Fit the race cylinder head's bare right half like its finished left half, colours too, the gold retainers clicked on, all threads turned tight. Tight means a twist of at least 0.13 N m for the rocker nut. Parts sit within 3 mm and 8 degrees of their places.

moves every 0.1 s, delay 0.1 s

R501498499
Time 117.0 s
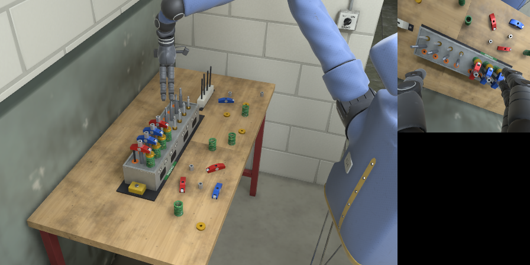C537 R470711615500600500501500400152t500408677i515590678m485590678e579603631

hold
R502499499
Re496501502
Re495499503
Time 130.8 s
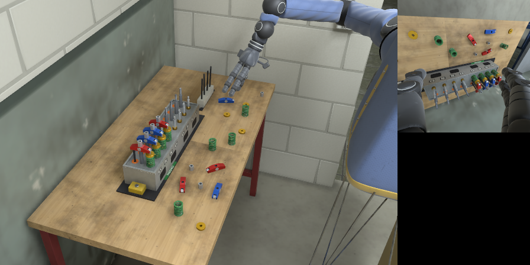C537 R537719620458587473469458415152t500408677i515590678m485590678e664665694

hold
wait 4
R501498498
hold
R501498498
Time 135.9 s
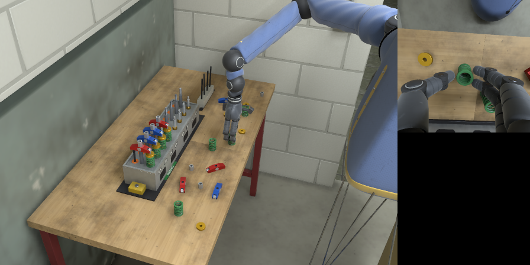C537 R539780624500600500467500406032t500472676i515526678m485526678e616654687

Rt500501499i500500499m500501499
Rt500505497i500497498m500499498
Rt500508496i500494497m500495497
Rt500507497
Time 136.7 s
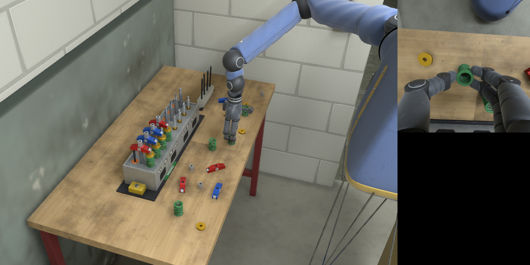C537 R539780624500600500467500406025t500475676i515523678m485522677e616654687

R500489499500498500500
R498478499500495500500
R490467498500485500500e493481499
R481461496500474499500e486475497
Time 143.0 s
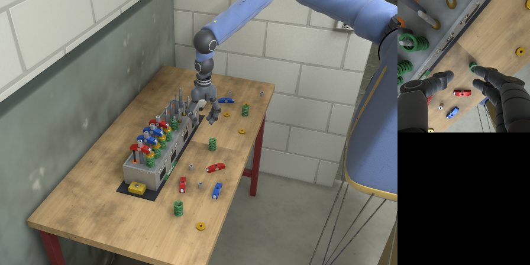C537 R507755613499600501594500533040t500468676i515530678m485531678e585622671

R523533495
R512526497
R505515498
R501505499
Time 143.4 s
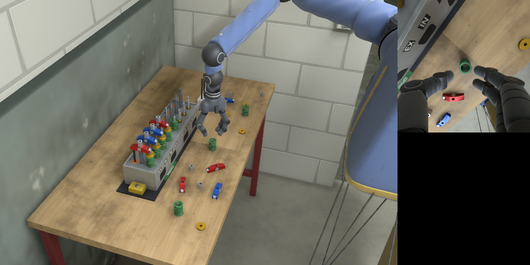C537 R515768612500600500595500532040t500468676i515530678m485531678e588631673

hold
hold
R501505499
R500513500
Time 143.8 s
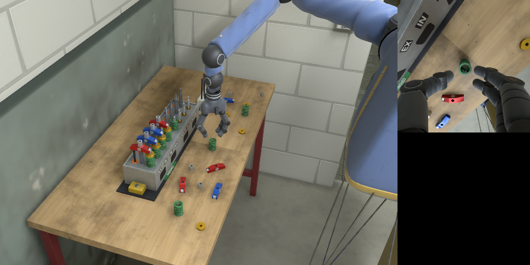C537 R515769612500600500595500532040t500468676i515530678m485531678e588632674

R500519501500501500500
R500520501
R501517500e499511499
R501511498e499508499
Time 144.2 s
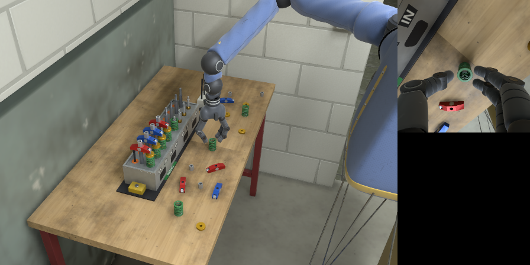C537 R515776613500600500595500531040t500468676i515530678m485531678e587637673

R501504498e499504499
Re500502500
hold
Rt500504500i500495500m500495500
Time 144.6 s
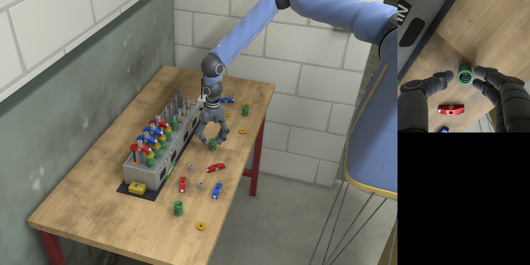C537 R515780613500600500595500531040t500468676i515530678m485531678e587638672

R500498499t500511500i500487500m500488500
Rt500511500m500488500
Rt500504500i500499499m500497499
Rt500501499i500499499
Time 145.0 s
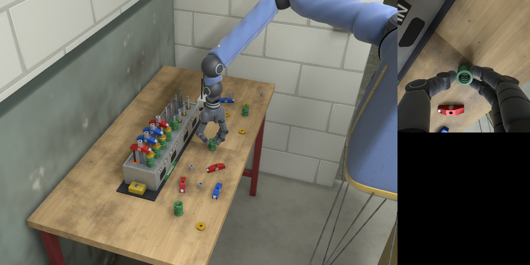C537 R515780613500600500595500531025t500474677i515522679m485523679e587638672

Rt500505497i500496497m500498498
Rt500508497i500493498m500494498
Rt500507497
Rt500508498i500492498m500493498
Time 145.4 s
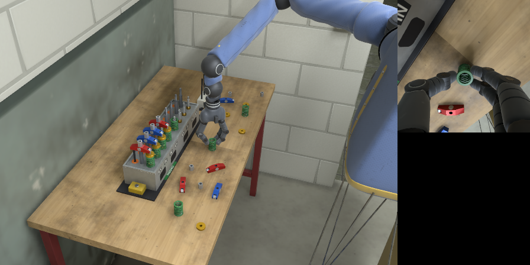C537 R515780613500600500595500531025t500475676i515523678m485523678e587638672

hold
hold
R500489499
R498479500
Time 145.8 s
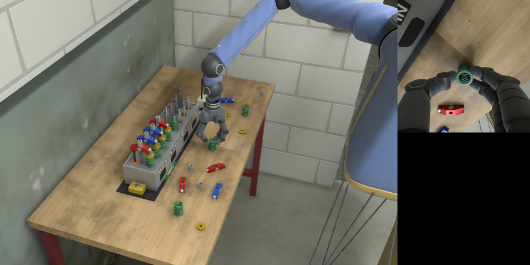C537 R515779613500600500595500531025t500475676i515523678m485523678e587638672

R491467504
R482460508
R474457511e496476496
R471458513e493475494
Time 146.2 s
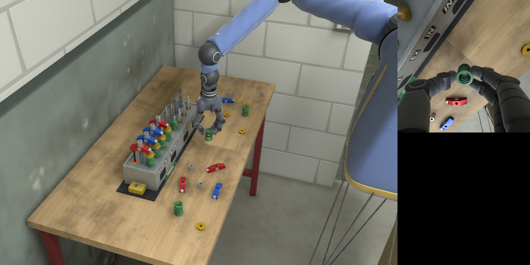C537 R510765616500600500595500531025t500475676i515523678m485523678e588632673

R469459514
R468461515
R468464515
R467463516
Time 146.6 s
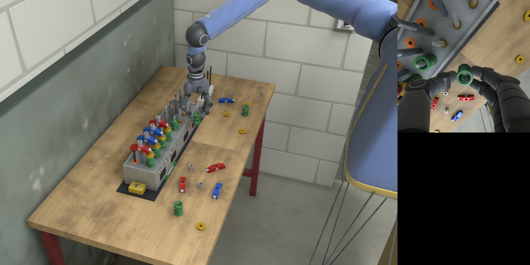C537 R498751622500600500595500531025t500475676i515523678m485523678e585621670

R466467516
R466472516
R474485511
R484498507
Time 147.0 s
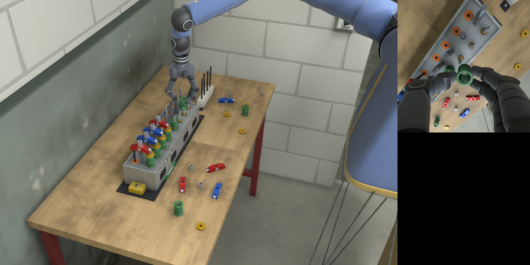C537 R482736630500600500595500531025t500475676i515522678m485523678e579615665

R493502502
hold
hold
R502498499
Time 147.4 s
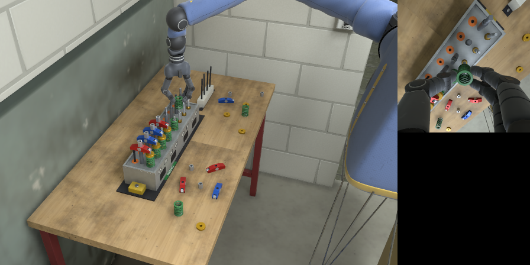C537 R479737632500600500595500531025t500475676i515522678m485523678e577615663

hold
hold
R500502499499499500500
R500506499
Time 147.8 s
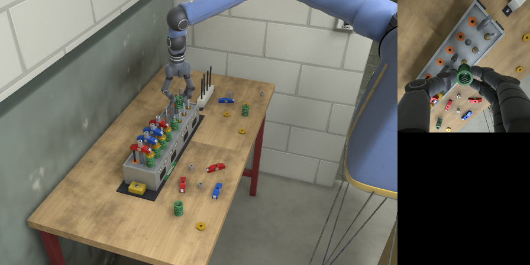C537 R479737632500600500595500531025t500475676i515522678m485523678e577615663

R501507499
R501508499
R501512499
R501516498
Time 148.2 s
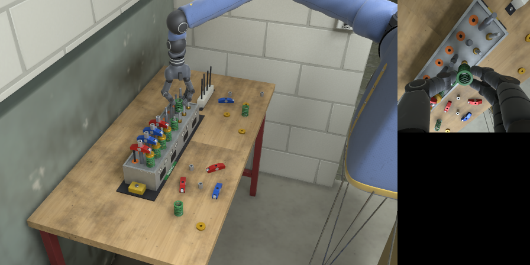C537 R479741632500600499595500532025t500475676i515522678m485523678e577617664

R501517498
R501517499
R501518499500500500500
R501517499
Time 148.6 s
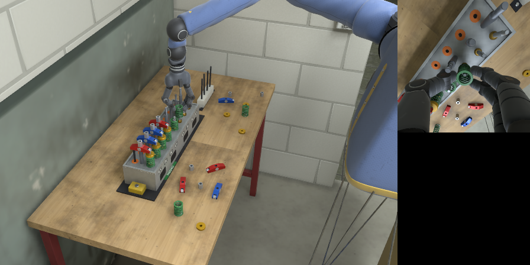C537 R479749632500600499595500532025t500475676i515522678m485523678e576622663

R500512499
R501507498
R501505498
R501504498
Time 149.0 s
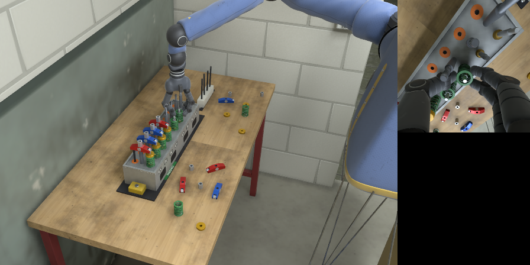C537 R479754632501600499595500532025t500475676i515522678m485523678e575626663

R501502499t500509497m500494499
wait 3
Rt500504498i500496499m500497499
Rt500500501i500499500m500500499
R501499498t500499500i500502500m500502500
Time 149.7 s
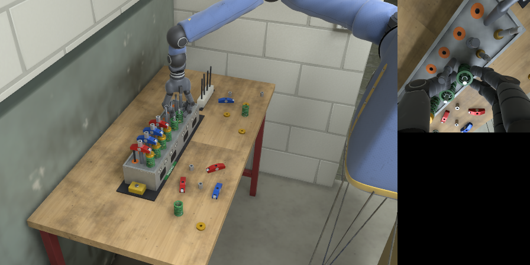C537 R479756632500600499595500532025t500475676i515523678m485523678e575627663

Rt500498500i500503500m500503500
Rt500498499i500503500m500503500
hold
Rt500499500i500502500m500502500
